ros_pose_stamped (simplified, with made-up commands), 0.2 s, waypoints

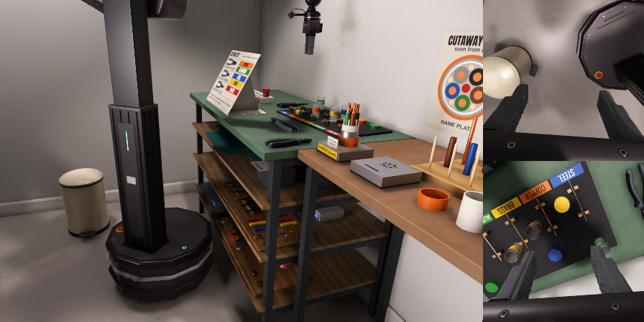R 313 -610 1131, 0 0 -100, 91 41 0, 58. L 229 277 980, 0 0 -100, -50 -87 0, 75. Base. Camera -1189 -924 1187, 87 36 -35, 39 -92 2
right_pose: {position: {x: 0.3130, y: -0.6098, z: 1.1305}, orientation: {x: -0.542, y: -0.841, z: -0.001, w: 0.000}}
right_gripper: {position: 0.0580}
left_pose: {position: {x: 0.2291, y: 0.2773, z: 0.9796}, orientation: {x: -0.966, y: 0.259, z: 0.000, w: 0.001}}
left_gripper: {position: 0.0752}
base: {forward: 0.0000, left: 0.0000, turn_left: 0.000}

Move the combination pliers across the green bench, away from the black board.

right_pose: {position: {x: 0.2714, y: -0.6324, z: 1.1311}, orientation: {x: -0.546, y: -0.838, z: 0.000, w: 0.001}}
left_pose: {position: {x: 0.2286, y: 0.2779, z: 0.9792}, orientation: {x: -0.966, y: 0.259, z: 0.000, w: 0.001}}
base: {forward: -0.0002, left: -0.0003, turn_left: 0.000}
